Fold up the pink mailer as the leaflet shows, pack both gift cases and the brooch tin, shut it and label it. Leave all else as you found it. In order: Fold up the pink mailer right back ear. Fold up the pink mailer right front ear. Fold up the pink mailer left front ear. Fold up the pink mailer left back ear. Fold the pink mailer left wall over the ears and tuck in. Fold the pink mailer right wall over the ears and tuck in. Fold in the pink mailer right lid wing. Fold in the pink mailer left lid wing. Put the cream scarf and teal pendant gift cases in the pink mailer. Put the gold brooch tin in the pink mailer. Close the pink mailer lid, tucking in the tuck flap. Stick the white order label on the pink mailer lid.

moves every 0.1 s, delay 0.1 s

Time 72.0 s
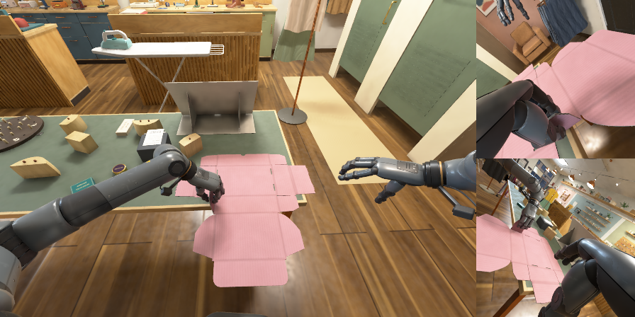C546 R589612330472594519422466552096t517487622i529606623m506607625r482607621e627567223 L479646342500600500400500499004t517464624i524445626m506442625r487444621e394590281 E503546

Lt500494499i500503499m500506499
Lt501491497i499507498m500502499r501506500
Lt502481493i499512495m500504498r500503499
Lt504472487i499518492m500506496r500505498
Lt504472487r500506497
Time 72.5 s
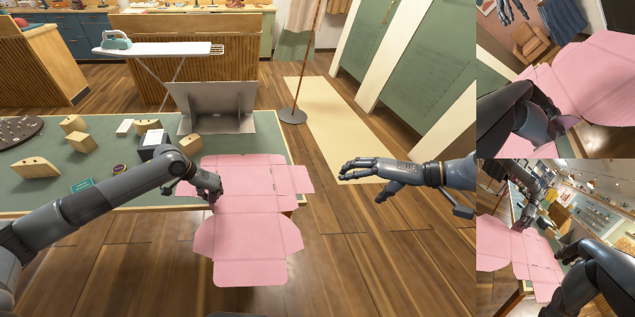C546 R589612330472594519422466552096t517487622i529606623m506607625r482607621e627567223 L479646342500600500400500499000t517461624i524447625m506446624r487447622e394590281 E503546

Lt504472487m500507497
Li499517492
L500499499m500506497r500505498
L500498498e498496500
L500498498e498496500
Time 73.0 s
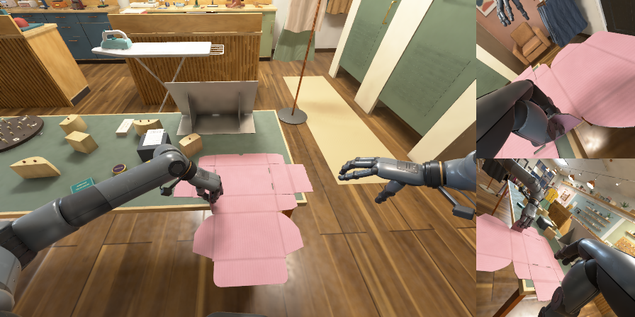C546 R589612330472594519422466552096t517487622i529606623m506607625r482607621e627567223 L479646342500600500400500499000t517461623i524447625m506447624r487448621e393589281 E503546

hold
hold
L505500494500492500500
L510500489500484500500
L512500487500480500500
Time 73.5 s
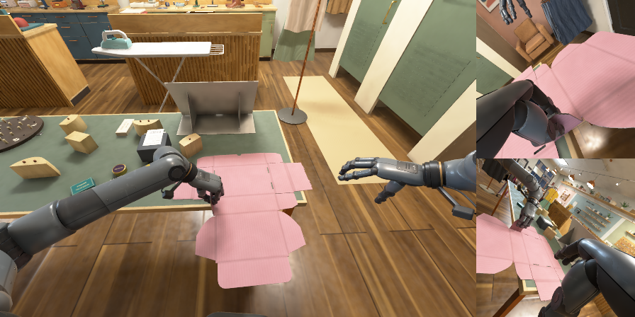C546 R589612330472594519422466552096t517487622i529606623m506607625r482607621e627567223 L481646339500600500401500488000t517461623i524447625m506447624r487448621e392590278 E503546

R500499499 L514500488500480500500
L516500489500481500500
L517500490500481500500
L517500491500480500500
L517500491501480500500r500506497
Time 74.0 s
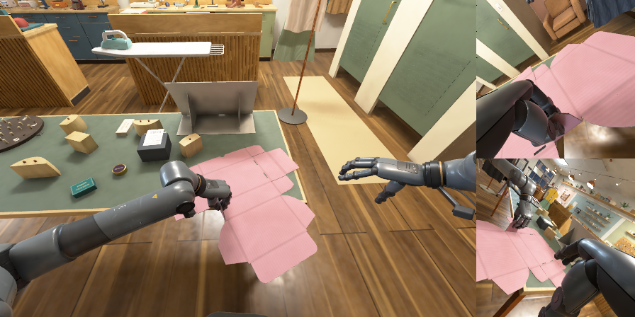C546 R589612330472594519422466552096t517487622i529606623m506607625r482607621e627567223 L489646333500600499412500453000t517461623i524447625m506447624r487448621e394598272 E503546

L518500492501481500500
L519501494500481500500
L520501495500480500500
L519501496500480500500
L520500497500481500500
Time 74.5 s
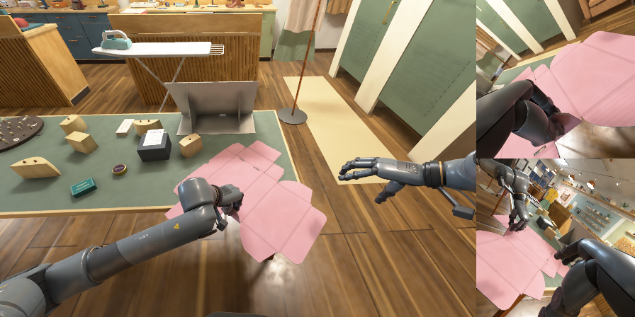C546 R589612330472594519422466552096t517487622i529606623m506607625r482607621e627567223 L500646330500600499435500424000t517461623i524447625m506447624r487448621e406611267 E503546

L520500498501481501500
L520500500501481501500
L519500500500482500500
L512500500500489500500
L504500500t504479491i499513494m500504498r500504498
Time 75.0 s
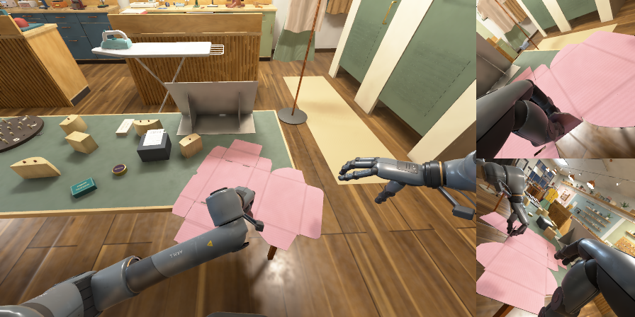C546 R589612330472594519422466552096t517487622i529606623m506607625r482607621e627567223 L509646329500600500462500408000t517461623i524447625m506447624r487448621e421619267 E503546

Lt501493498i500505499m500501500r500501499
Lt500501500i500499500m500499500r500499500
Lt500501500m500499500r500499500
L500501500t500502500i500498500m500498500r500498500
Lt500502500i500498500m500497500r500497500
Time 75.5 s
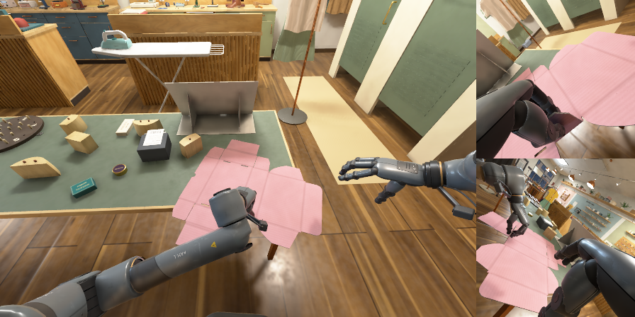C546 R589612330472594519422466552096t517487622i529606623m506607625r482607621e627567223 L509646329500600500462500408002t517463624i524445625m506445624r487446621e421619267 E503546

Lt500505500i501491501m500494500r499493500
Lt500510500i501486500m500489500r499493499
Lt500512500i501486500m500488500r499489500
Li501493499m500491501r499491500
Lm500495500r499491501
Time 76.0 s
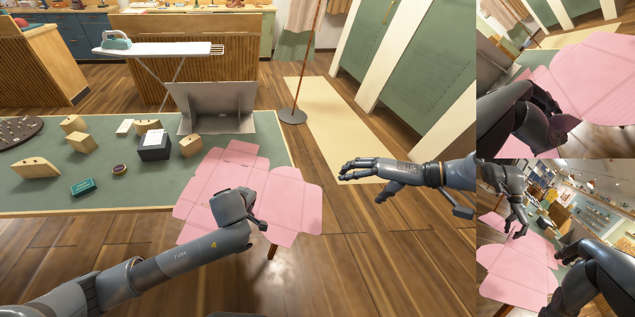C546 R589612330472594519422466552096t517487622i529606623m506607625r482607621e627567223 L510646329500600500462500408029t517475624i526430625m506431624r486434621e421619267 E503546

Lm500498500
hold
hold
L500498500
L500487500
L500474500
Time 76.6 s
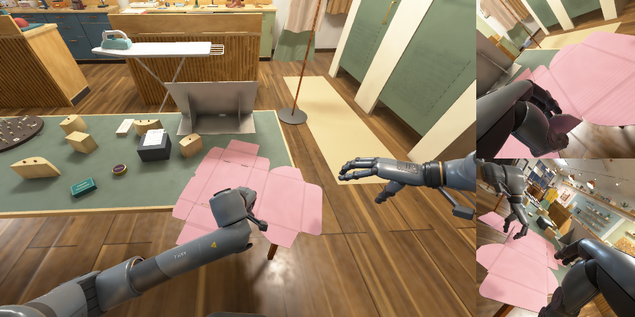C546 R589612330472594519422466552096t517487622i529606623m506607625r482607621e627567223 L509645329500600500462500408031t517477624i526430625m506430624r485429621e421619268 E503546

L500469500
L500471500
L500482500
L500494500
hold
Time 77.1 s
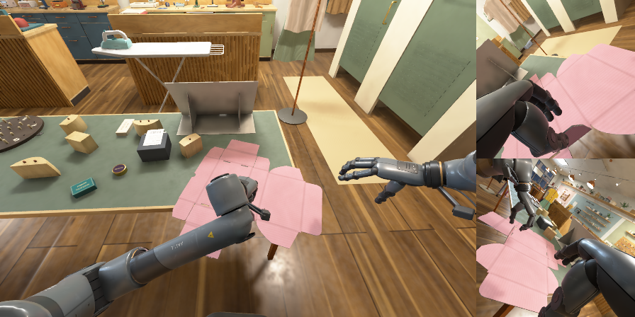C546 R589612330472594519422466552096t517487622i529606623m506607625r482607621e627567223 L509632329500600500462500408031t517477624i526430625m506429624r485429621e424618272 E503546

hold
B501500500
B510500497
B524500492
B535500488
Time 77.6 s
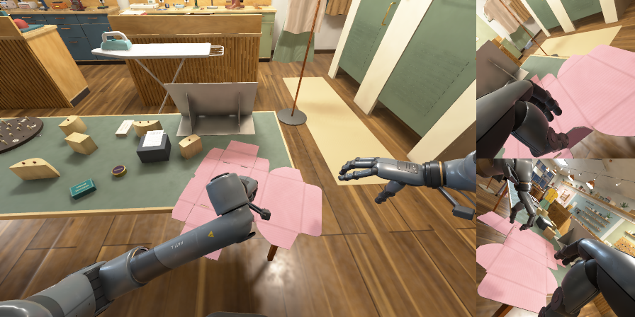C546 R590611331472594520422466552096t517487622i529606623m506607625r482607621e627568225 L510632330500600501462501408031t517477624i526430625m506429624r485429621e424618274 E503546

B536500488
B526500491
hold
hold
hold
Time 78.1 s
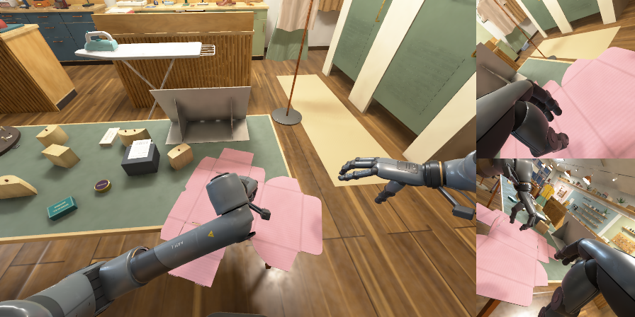C546 R589612330472594519422466552096t517487622i529606623m506607625r482607621e627567223 L509633329500600499462499408031t517477624i526430625m506429624r485429621e423618271 E503546

hold
hold
hold
hold
hold
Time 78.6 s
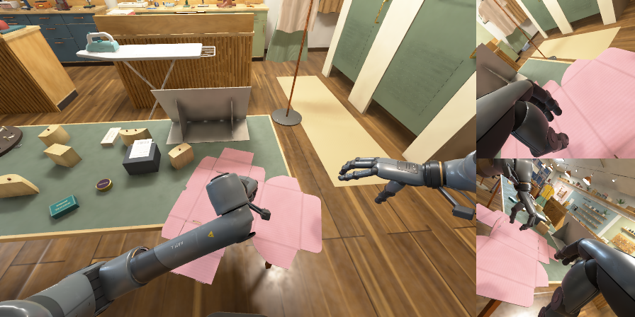C546 R589612330472594519422466552096t517487622i529606623m506607625r482607621e627567223 L509632329500600500462500408031t517477624i526430625m506429624r485429621e423618271 E503546

hold
hold
hold
Rm500489500r500497501
Rm500465493r502477499
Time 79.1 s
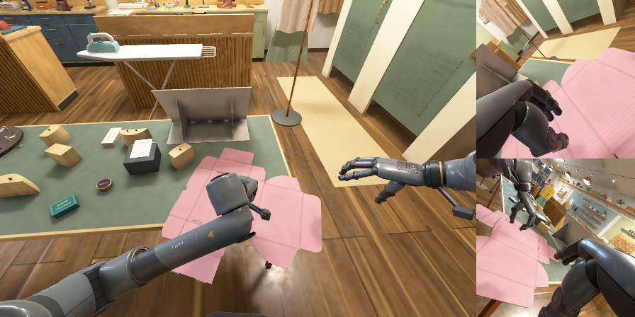C546 R589612330472594519422466552096t517487622i529606623m506604625r482606621e627567223 L509632329500600500462500408031t517477624i526430625m506429624r485429621e424618271 E503546

Ri500499500m500446472r505443481
Rm500453458r504441456
Rm500475464r502464451
hold
Rm500498493r500499489
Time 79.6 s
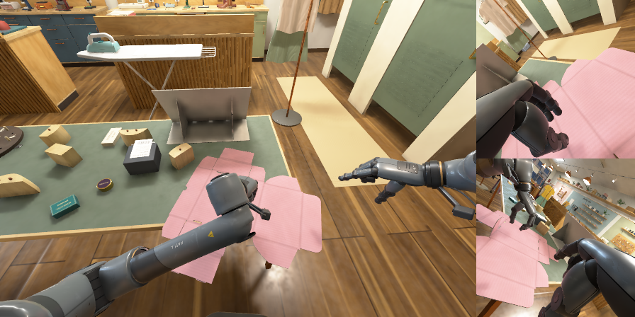C546 R589612330472594519422466552071t517488622i529605624m506545582r487540575e627567223 L509632329500600500462500408031t517477624i526430625m506429624r485429621e424618271 E503546

Rm500499495r500500495
R498503499500499500500t500503501i499491501 L501499500500502500500t500495500i500505500m500504500r500505500
R493512496501497502500t500509502i499486502 L504497501500509500500t500494500i499506500m500505500r501506500
R489520493502495504500t500511501i499485497 L506496501500515500500t500494500i499506500m500505500r501506500
R488523492502494504500t500511500i499487491 L508495501500518500500t500498500i500502500m500502500r500504500
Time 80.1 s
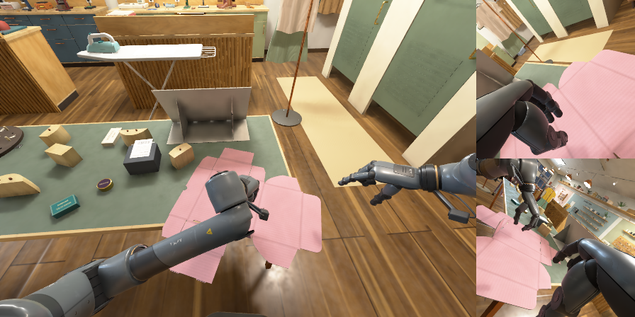C546 R587617328468593519421463548055t517496624i528591624m506544575r487540567e626572223 L511631329500600500450500413021t517472624i525435625m506434624r486434621e422617273 E503546

R488523492501494504500t500510496i500488485 L508495501500518499500t500494499i500505499m500502500
R488524492501495504500t500511490i499489488e496514501 L508495501500518499500t500498500i500501500m500502500
R487523492502495503500t500512485i500496494 L508496502500518500500t500495499i500503499
R487523492502494503500t500511488i500497498 L508497503500518500500t500501500i500499500
R488523492501494504500t500502500i500497499m500500499r500500499 L509499504500517499500
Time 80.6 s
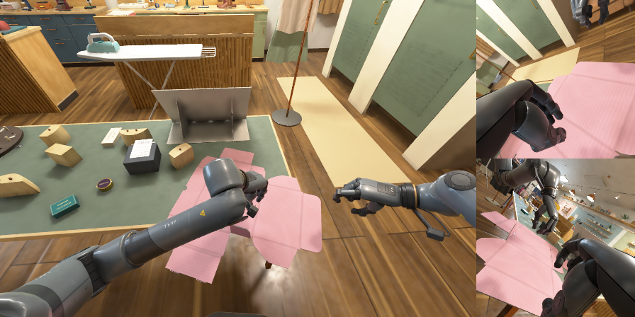C546 R579630324460590518419456538029t517515610i527576609m506544575r487540567e623581223 L516629330500600500424500435013t517467623i525439624m506437624r486437621e420612280 E503546

R488523492501494504500t500497502i500499500 L511502507501516496500
R487523492502494504500t500501498 L514505510502516493500
R488523492502495504500t500505497i500496499m500500499r500500499 L516508513503516492500
R488523493501495503500t500510497i499491497m500500497r500500497 L516510515504515492500
R490523494501495503500t500500498i500501500m500500501r500500501e494512505 L517511516504515491500
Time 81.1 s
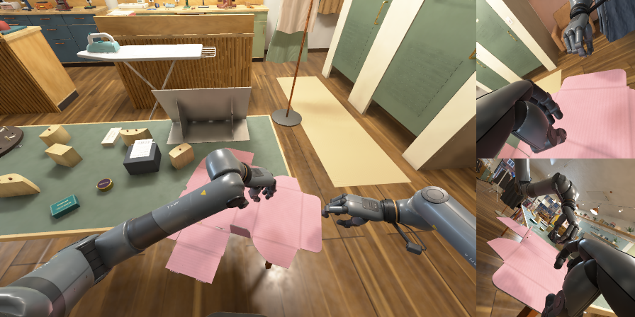C546 R573641320452586517419449529024t517517609i526572608m506544574r487540566e619589224 L523632335510599503409510459016t517469623i525437625m506437624r486437621e420610283 E503546

R492523495501496502500t500499499i500504502 L517512516503515491500
R496522497r500500502 L516513515503515491500
R498520500 L515514514504514490500
R499520501i500501500 L512515512503509487500
R497519500 L510516510503505484500
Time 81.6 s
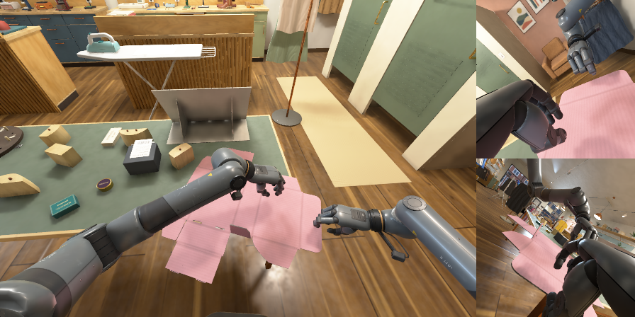C546 R570654319449585515419447525024t517518608i526574609m506544575r487540567e615597227 L533640344531595504406531486016t517469623i525437625m506437624r486437621e424608288 E503546

R494515501 L508517508503504483500
R490511503 L507518507503503483500
R487506504 L507521506502502486500
R485501504 L505522505501502490500
R485499504 L503525503501501494500
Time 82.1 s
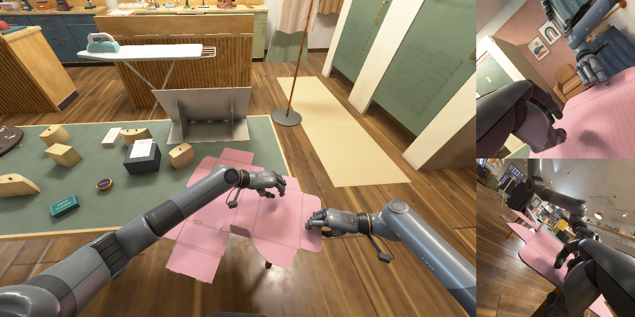C546 R564659321449585515419447525025t517518608i527575609m506544575r487540567e613600229 L538650348556583504418556492016t517469623i525437625m506437624r486437621e429612284 E503546

R487499504 L501524500
L500517499
R498500501 Lt499510503
R501501502 L503510499t499515505
Lt498518506
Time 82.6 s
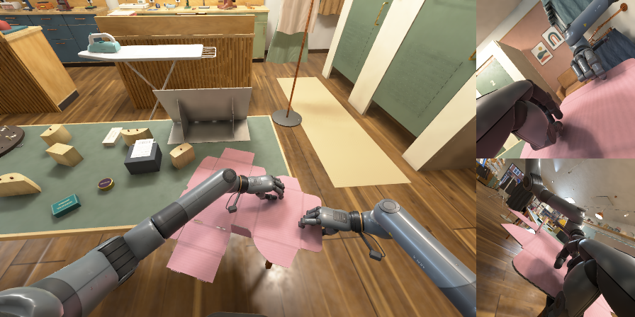C546 R561659322450585515419447525025t517518608i527575609m506544575r487540567e613601230 L539654349558581505419559493004t518457619i525437625m506437624r486437621e432614284 E503546

R502501501 Lt498521506
Lt498524506
L502513499t498526506
R500500502 L501517499t498528505
R499490502e505493500 L501519498t497530505
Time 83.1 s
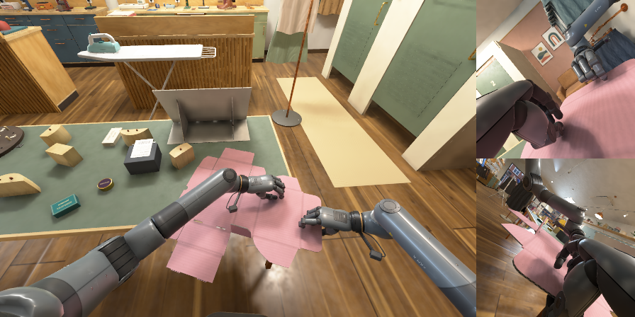C546 R561659322450585516419447525025t517518608i527575609m506544575r487540567e613601231 L539654350559581506420559493004t518458620i525437625m506437624r486437621e433614284 E503546

R499476503e510487498 Lt497533505
R494469506 Lt497537506
R486469509t500501499 Lt497539505
R478476511t500502498 Lt496542505
R471485513499500498500t499503497 Lt497544504
